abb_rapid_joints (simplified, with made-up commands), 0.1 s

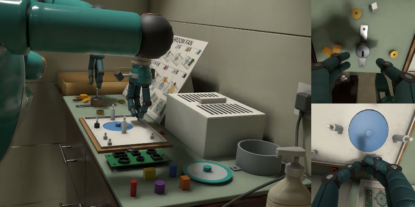R joints 104 31 -76 89 88 -87 -22, 469 32 60, 0 0 -100, -21 98 0, 5, tips 0 -12 145, 12 10 146, -12 10 146. L joints 86 90 -65 126 -83 84 -33, 392 291 102, -1 0 -100, 1 -100 0, 54, tips 0 36 146, 12 -35 147, -12 -35 147. Torso joints 436. Base. Camera 128 -963 362, 36 90 -25, 93 -35 6
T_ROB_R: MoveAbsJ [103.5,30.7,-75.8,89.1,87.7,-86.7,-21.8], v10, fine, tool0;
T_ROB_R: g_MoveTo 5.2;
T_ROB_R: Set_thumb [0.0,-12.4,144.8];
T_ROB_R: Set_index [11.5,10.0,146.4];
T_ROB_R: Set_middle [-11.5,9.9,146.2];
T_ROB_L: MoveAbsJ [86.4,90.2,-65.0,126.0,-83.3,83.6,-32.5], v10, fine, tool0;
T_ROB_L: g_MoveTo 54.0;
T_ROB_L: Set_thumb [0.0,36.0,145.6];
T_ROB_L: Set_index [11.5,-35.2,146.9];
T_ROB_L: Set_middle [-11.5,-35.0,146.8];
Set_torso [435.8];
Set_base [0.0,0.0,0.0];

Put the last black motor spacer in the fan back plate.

T_ROB_R: MoveAbsJ [103.0,30.5,-76.1,89.0,87.2,-86.3,-21.8], v40, fine, tool0;
T_ROB_R: g_MoveTo 0.0;
T_ROB_R: Set_thumb [0.0,-7.2,142.8];
T_ROB_R: Set_index [11.5,6.7,145.1];
T_ROB_R: Set_middle [-11.5,5.8,144.8];
T_ROB_L: g_MoveTo 54.2;
T_ROB_L: Set_thumb [0.0,36.1,145.5];
T_ROB_L: Set_index [11.5,-35.4,146.9];
T_ROB_L: Set_middle [-11.5,-35.2,146.8];
